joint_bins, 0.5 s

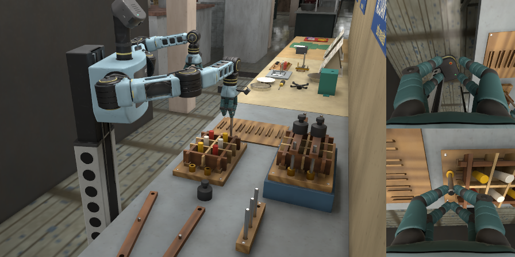R joints 95 -13 -90 53 -86 93 -7, 475 120 158, -1 -2 -100, -28 -96 2, 5, tips 19 -10 130, 19 12 131, -19 5 130, -19 -5 129. L joints 79 117 -64 120 -78 101 -16, 272 498 217, 0 0 -100, 94 -35 0, 28, tips 18 22 131, 19 -22 131, -19 -22 131, -19 21 131. Torso joints 682. Base. Camera 488 -1312 693, -11 91 -39, 99 12 0

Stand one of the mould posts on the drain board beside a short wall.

124 128 125 128 126 124 128 0 128 128 128 128 128 128 128 128 128 128 128 128 128 128 128 128 128 128 128 64 128 128 128 128 128 128 128 128 128 128 128 128 128 128 128 128
